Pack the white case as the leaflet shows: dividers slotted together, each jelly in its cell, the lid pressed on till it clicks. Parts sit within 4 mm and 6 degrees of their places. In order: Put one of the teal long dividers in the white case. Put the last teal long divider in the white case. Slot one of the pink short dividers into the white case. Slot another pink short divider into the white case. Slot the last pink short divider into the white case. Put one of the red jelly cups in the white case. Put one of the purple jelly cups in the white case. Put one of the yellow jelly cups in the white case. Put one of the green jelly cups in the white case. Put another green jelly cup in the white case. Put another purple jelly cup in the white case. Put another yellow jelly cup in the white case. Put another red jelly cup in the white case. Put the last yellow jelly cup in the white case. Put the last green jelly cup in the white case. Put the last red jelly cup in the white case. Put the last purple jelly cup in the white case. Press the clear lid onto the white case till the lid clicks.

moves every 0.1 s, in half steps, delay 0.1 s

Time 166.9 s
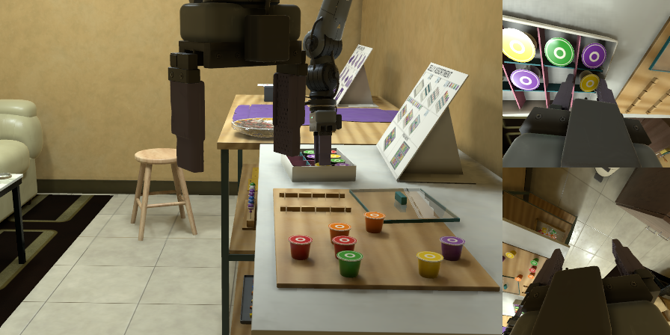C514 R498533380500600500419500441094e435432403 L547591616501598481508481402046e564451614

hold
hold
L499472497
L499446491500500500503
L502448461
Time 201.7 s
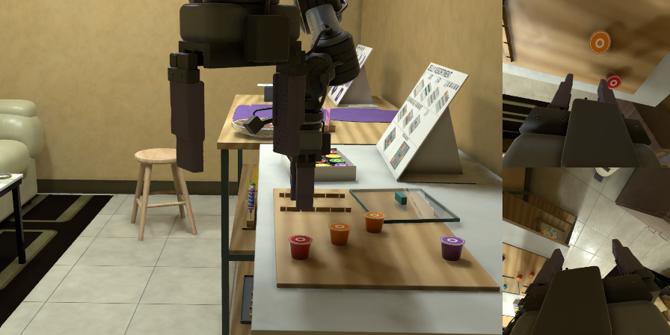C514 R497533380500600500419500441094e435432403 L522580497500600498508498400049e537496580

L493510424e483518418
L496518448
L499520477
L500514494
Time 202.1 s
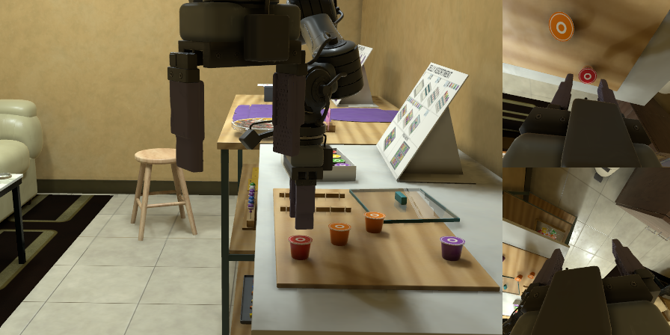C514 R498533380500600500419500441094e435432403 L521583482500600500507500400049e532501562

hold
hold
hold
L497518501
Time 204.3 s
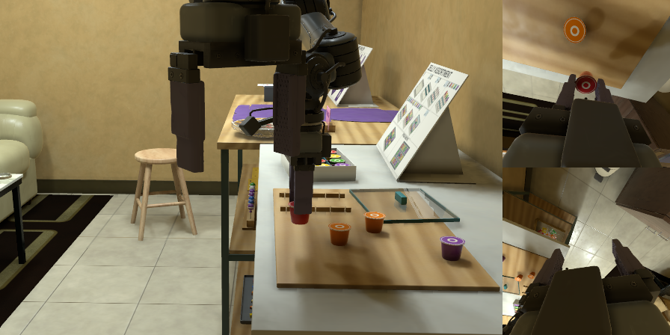C514 R498533380500600500419500441094e435432403 L521577490500600499507499400039e529501568

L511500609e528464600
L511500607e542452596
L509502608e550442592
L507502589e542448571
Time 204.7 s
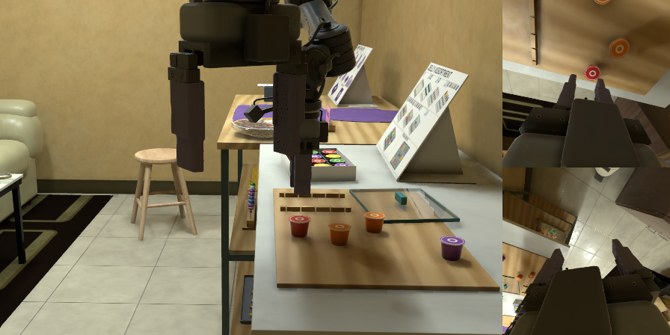C514 R498533380500600500419500441094e435432403 L523577511500600500507500400038e533493590

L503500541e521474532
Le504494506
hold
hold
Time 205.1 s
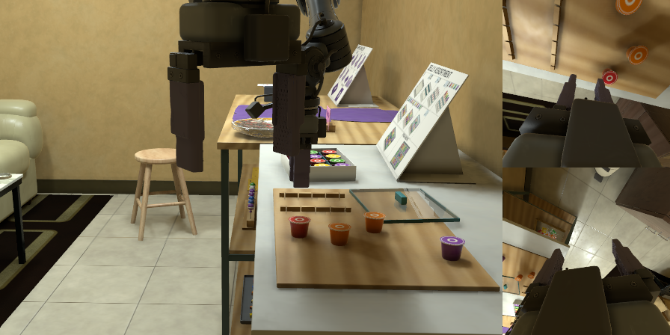C514 R497533380500600500419500441094e435432403 L524577522500600500507500400038e538486600

L499506483500500500510
L497512463
R499498497 L495518444
L495522439
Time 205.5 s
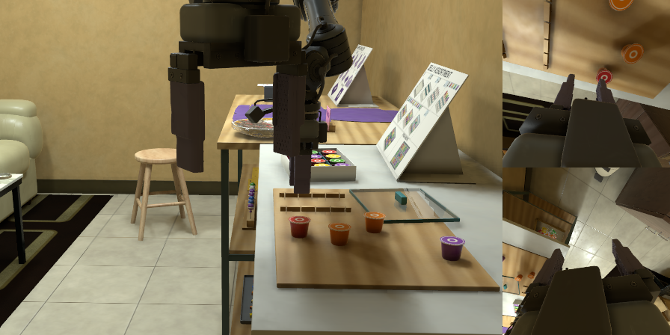C514 R497533380500600500419500441094e435432403 L523579517500600500507500400048e537489596

L495520446
L498514461
L500512481
L500510494
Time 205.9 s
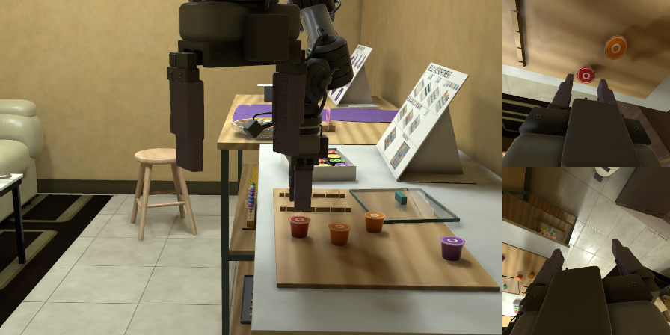C514 R497533380500600500419500441094e435432403 L523583506500600500507500400048e534495586

hold
hold
hold
L499516504
L498532506
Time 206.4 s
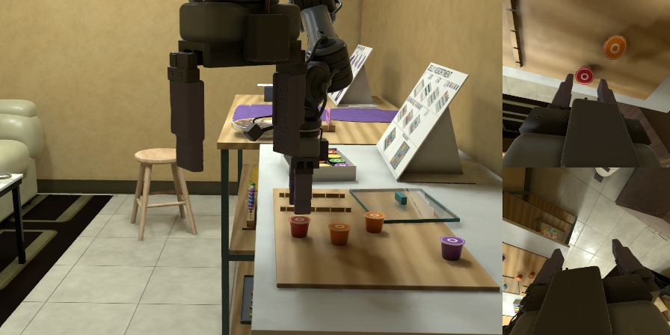C514 R497533380500600500419500441094e435432403 L523584506500600500507500400048e534495585

L501532504e516498489
L499526502e512500489
L500516500e504500493
Le501500498
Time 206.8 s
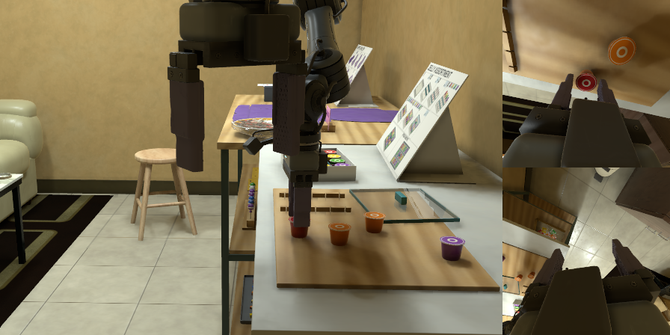C514 R498533380500600500419500441094e435432403 L523591507500600500507500400048e537495583

hold
L500498500500500500490
hold
hold
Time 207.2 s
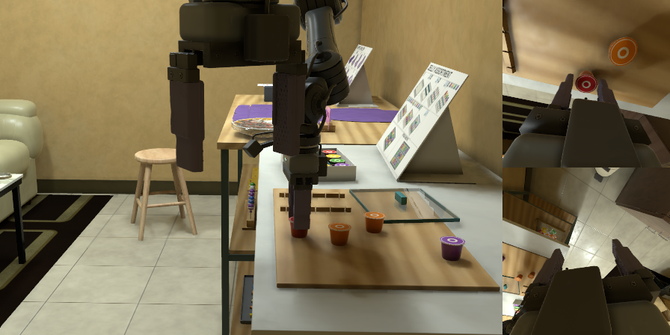C514 R497533380500600500419500441094e435432403 L523591507500600500507500400048e537495583

hold
hold
hold
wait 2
L500472500
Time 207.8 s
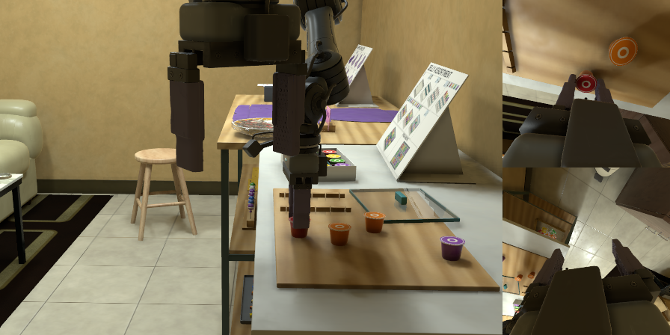C514 R497533380500600500419500441094e435432403 L523591507500600500507500400039e537495583

L499444504
L501436528e483490539
L505442554e490478558
L509466583e512460573
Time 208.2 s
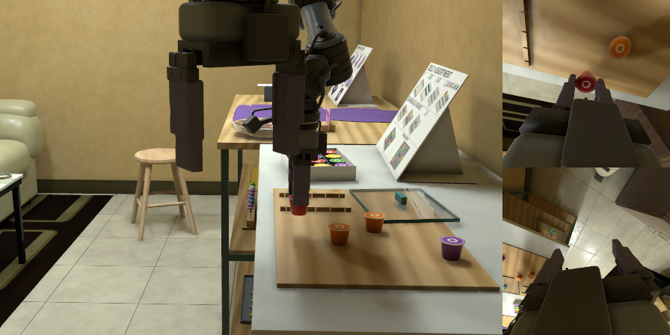C514 R497533380500600500419500441094e435432403 L522582509500600500507500400039e535494588

L509490602e541438579
L511498609e555424575
L509500608e556418567
L507502607e551418557
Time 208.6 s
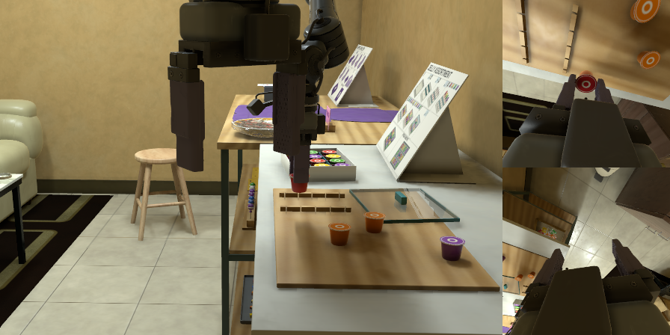C514 R498533380500600500419500441094e435432403 L524577533500600500507500400039e541481605

L509500608e545418548
L509500606e542418539
L509500606
L509500606
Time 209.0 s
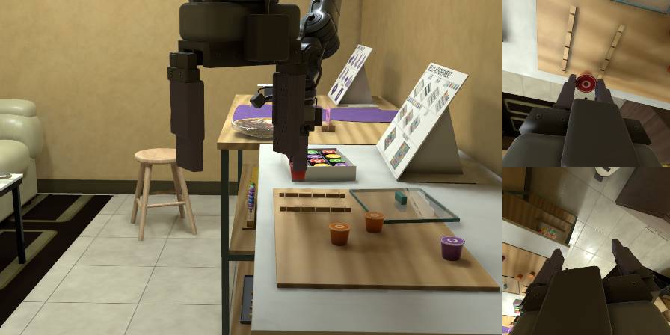C514 R498532380500600500419500441094e435432403 L526577557500600500507500400039e552463616

L509500608
L509500608
L509500606
L507500606e529460495
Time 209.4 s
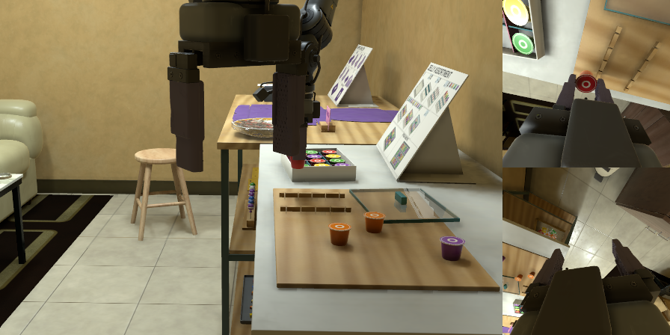C514 R497533380500600500419500441094e435432403 L528577581500600500507500400039e558448620

L507500607e529470488
L512500605e523478489
L507500606e515486492
L507500606
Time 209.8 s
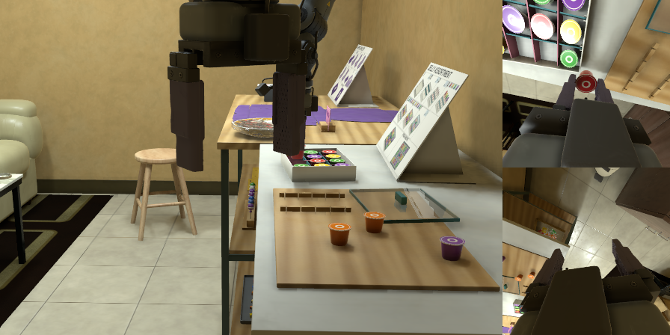C514 R497533380500600500419500441094e435432403 L529577605500600500507500400039e564441619

L509500608
L509500608e492502506
L506502603e490508505
L507508580e482510511
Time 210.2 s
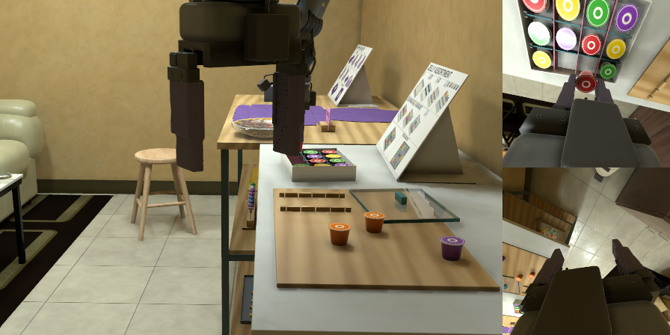C514 R497533380500600500419500441094e435432403 L531577629500600500507500400039e564439620

L504512558
L501514530
L499514508
L501510498
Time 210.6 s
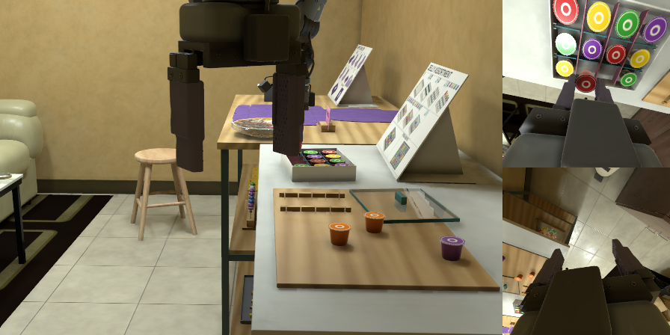C514 R497533380500600500419500441094e435432403 L532580640500600500507500400039e560442622

hold
L502502501
hold
hold
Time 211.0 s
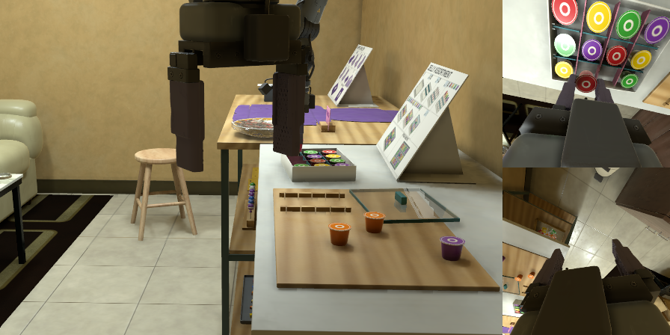C514 R497533380500600500419500441094e435432403 L532581640500600500507500400039e559443622

hold
L496516499
L494534498
L496540499
L500538500
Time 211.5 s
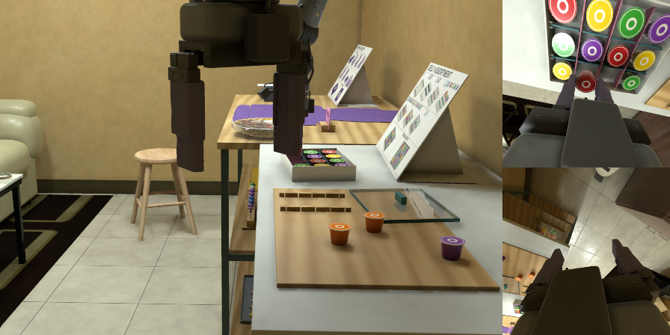C514 R497533380500600500419500441094e435432403 L531585640500600500507500400039e556446623

L500530500
L500520500
L500508500
hold
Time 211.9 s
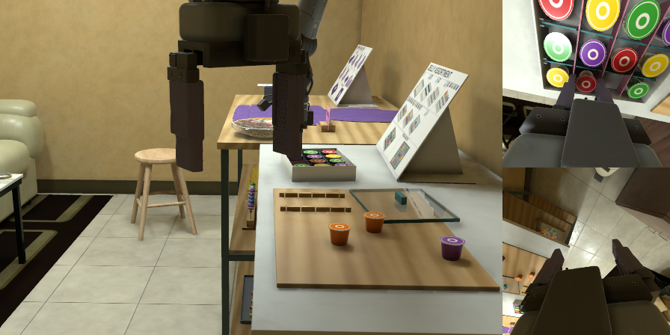C514 R497533380500600500419500441094e435432403 L531592639500600500507500400039e552451623

hold
L500502500500500500503
hold
hold
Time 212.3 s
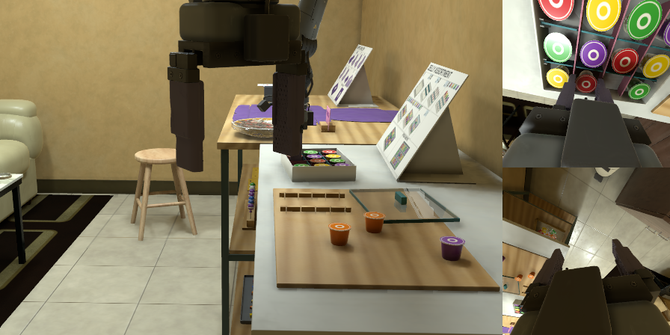C514 R497533380500600500419500441094e435432403 L531592640500600500507500400039e552451623

hold
hold
hold
hold
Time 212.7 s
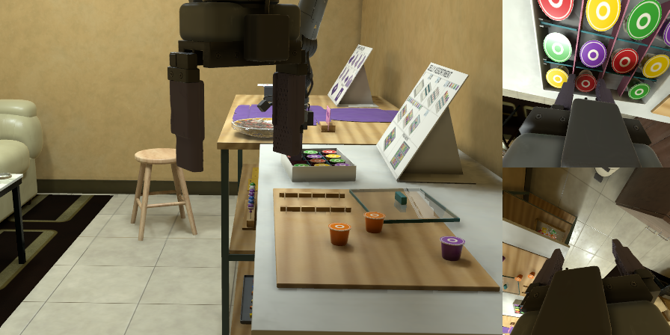C514 R497533380500600500419500441094e435432403 L531592639500600500507500400042e552451623

L500474500
L502448494500500500506
L514446469
L521458435
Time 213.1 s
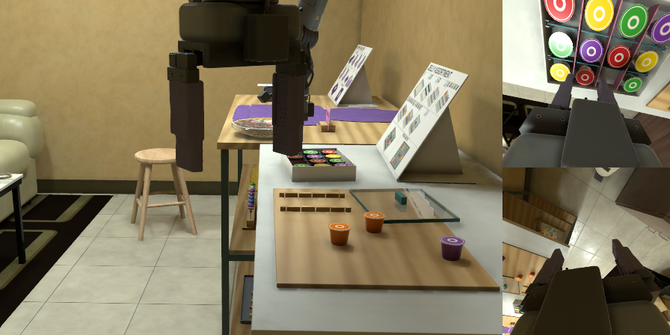C514 R497533380500600500419500441094e435432403 L532584638500600500507500400048e556447623

L527478410
L530494402
L531500399
L533500399
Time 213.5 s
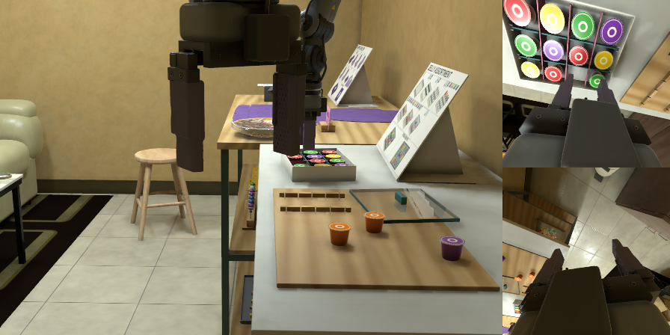C514 R497533380500600500419500441094e435432403 L538580619500600500507500400048e565440618

L533500399
L532500401
L531500401
L531500401
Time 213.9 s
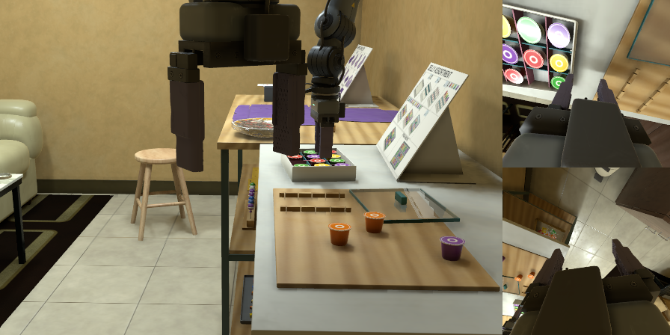C514 R497533380500600500419500441094e435432403 L546580596500600500507500400048e570439614

L531500399
L533500399
L533500399
L532500401
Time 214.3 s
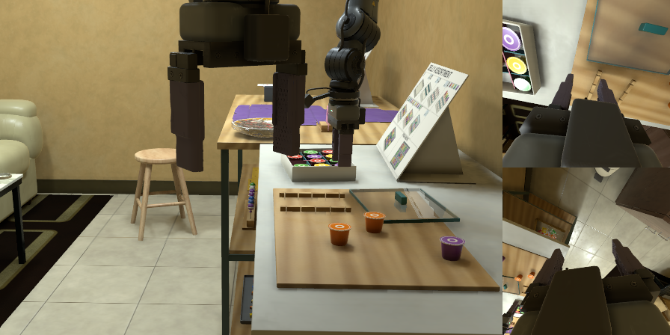C514 R497533380500600500419500441094e435432403 L553580574500600500507500400048e571444611

L532500401e501546473
L531500401
L531500399
L531500401
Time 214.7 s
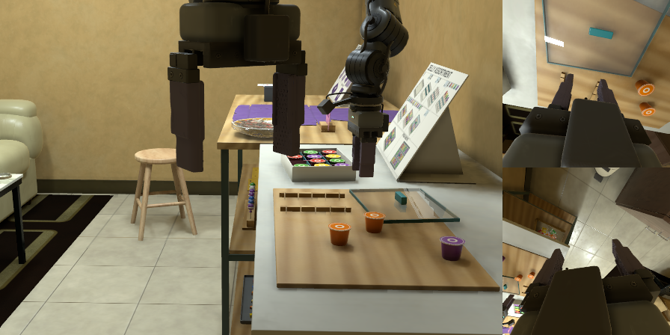C514 R498533380500600500419500441094e435432403 L560580551500600500507500400048e570454605

L533500399
L533500399
L531500401
L531500401
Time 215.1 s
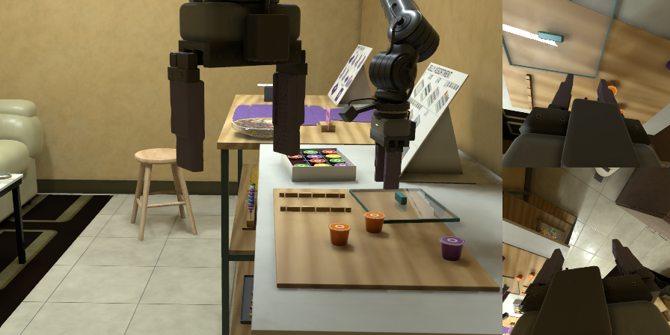C514 R497533380500600500419500441094e435432403 L568580529500600500507500400048e569467595

L531500401e500542418
L533498399e502536410
L533498399e499532407
L531500401e498524405
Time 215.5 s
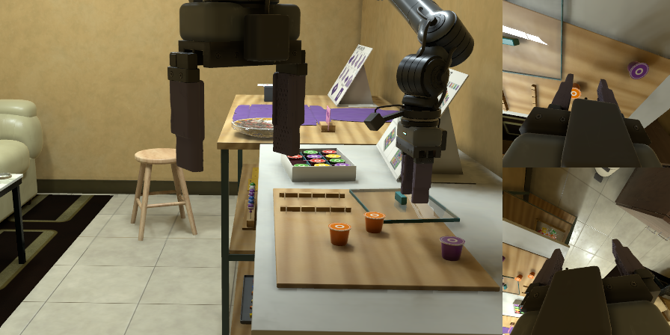C514 R497533380500600500419500441094e435432403 L574580509500600500507500400048e569477577

L531500401
L531502405
L524512428
L516520452
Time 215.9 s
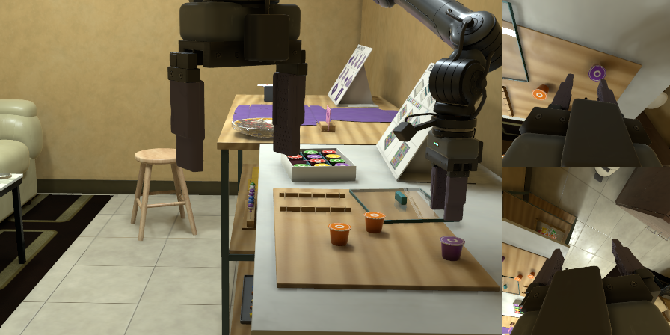C514 R498533380500600500419500441094e435432403 L582580487500600500507500400048e568481555

L507520479
L502512494
L502506501
hold
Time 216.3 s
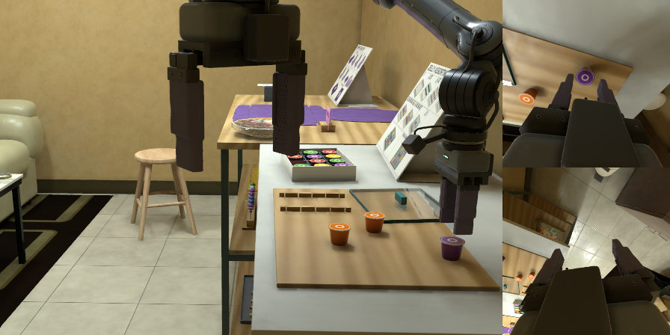C514 R497533380500600500419500441094e435432403 L584584481500600500507500400048e566482546

hold
L497516503
L496532505
L497532503
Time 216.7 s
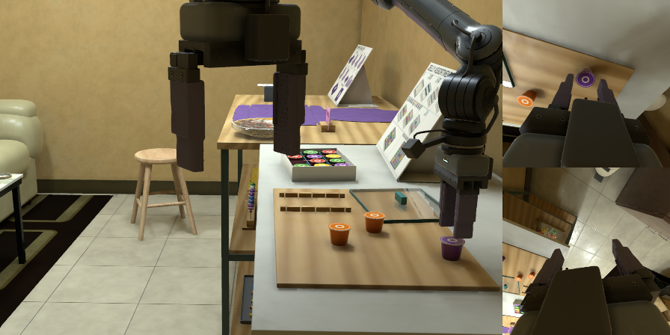C514 R498533380500600500419500441094e435432403 L584587481500600500507500400048e566482546

L500524500
L502514501
hold
hold
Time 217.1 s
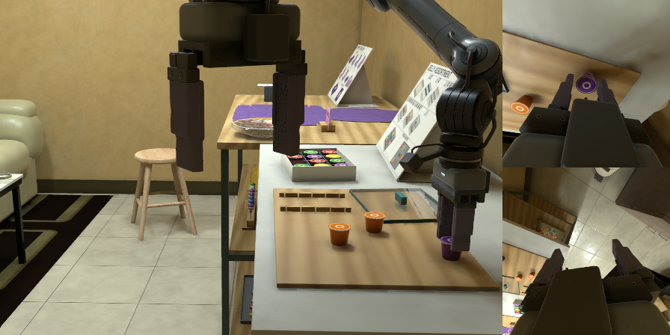C514 R497533380500600500419500441094e435432403 L584591482500600500507500400048e564483544

L500500500500500500490
hold
hold
hold
hold
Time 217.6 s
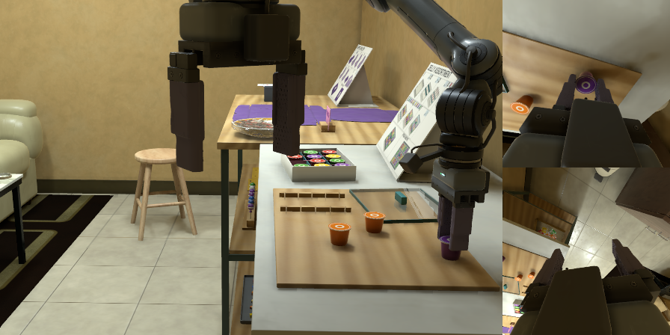C514 R497533380500600500419500441094e435432403 L583591482500600500507500400039e564484544

hold
L501472498
L499444502
L494434525
L483442551e523486571
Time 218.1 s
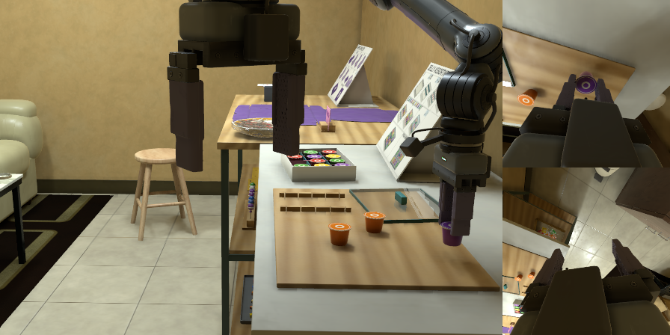C514 R498532380500600500419500441094e435432403 L583583482500600500507500400039e566483547

L474466578
L469490595
L464502602
L465502600
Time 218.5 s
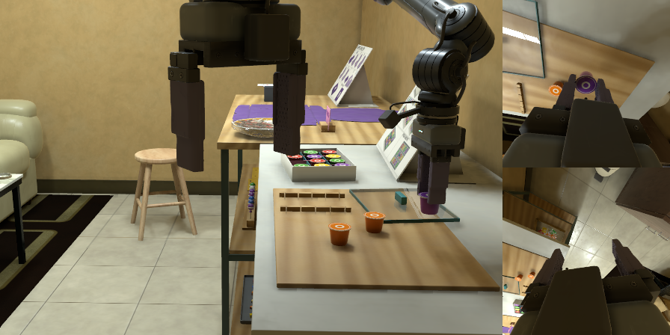C514 R498533380500600500419500441094e435432403 L578577497501600500507500400039e569480566

L467500601
L467500601
L467500601e506450578
L466500598e509444570
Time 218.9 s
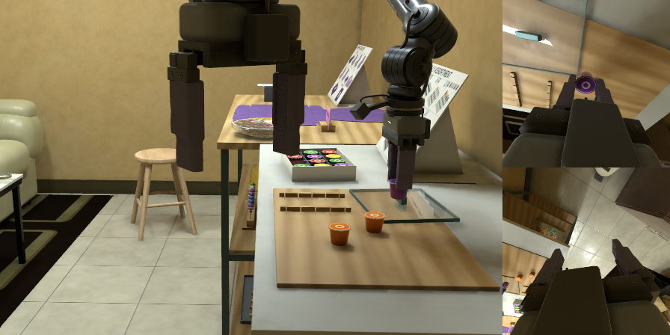C514 R497533380500600500419500441094e435432403 L569577522500600500507500400039e569473587

L468500599
L467502601
L465502600
L466500598
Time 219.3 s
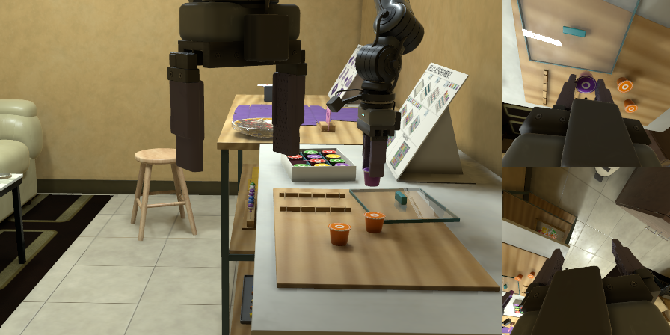C514 R497533380500600500419500441094e435432403 L561577545500600500507500400039e570460601

L468500599
L468500599
L465500600
L468500599
